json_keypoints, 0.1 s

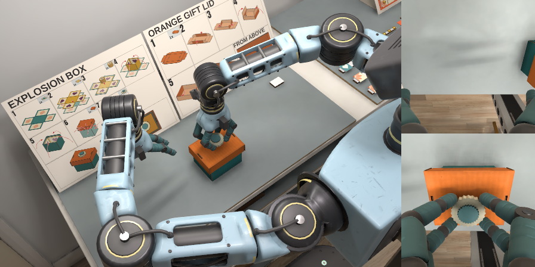R 447 137 966, 0 0 -100, 3 -100 0, 26, tips 19 -21 130, 19 22 131, -19 23 131, -19 -23 131. L 468 351 1005, 0 0 -100, 0 -100 0, 112, tips 19 85 120, 19 -85 119, -19 -84 120, -19 85 120. Base. Camera -110 489 1870, 53 -29 -80, -57 -82 -8
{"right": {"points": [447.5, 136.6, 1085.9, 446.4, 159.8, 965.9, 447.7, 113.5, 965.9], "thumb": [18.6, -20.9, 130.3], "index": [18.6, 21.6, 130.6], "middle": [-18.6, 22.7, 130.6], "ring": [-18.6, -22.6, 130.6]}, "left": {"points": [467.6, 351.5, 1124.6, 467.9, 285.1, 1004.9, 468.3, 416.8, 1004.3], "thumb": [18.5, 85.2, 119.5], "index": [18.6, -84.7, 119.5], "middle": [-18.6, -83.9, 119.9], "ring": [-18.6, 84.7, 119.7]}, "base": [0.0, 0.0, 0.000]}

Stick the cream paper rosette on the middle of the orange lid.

{"right": {"points": [447.8, 135.6, 1077.7, 446.9, 151.4, 957.7, 447.8, 119.7, 957.7], "thumb": [18.1, -15.9, 128.8], "index": [18.6, 14.6, 128.7], "middle": [-18.6, 13.7, 127.8], "ring": [-18.6, -14.8, 128.6]}, "left": {"points": [467.6, 351.6, 1124.6, 467.9, 285.1, 1004.9, 468.3, 416.8, 1004.3], "thumb": [18.5, 85.8, 119.4], "index": [18.6, -84.5, 119.9], "middle": [-18.6, -84.6, 119.3], "ring": [-18.6, 84.5, 119.9]}}
